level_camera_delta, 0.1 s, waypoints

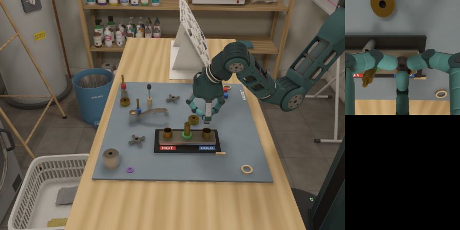R 110 597 788, 0 100 1, 87 1 -50, 15, tips 0 -16 136, 14 8 136, -14 8 136. Base. Camera 680, 0 60 80, 100 -1 0

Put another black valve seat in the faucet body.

R500505475499491500485t500503498i495497497m505497497
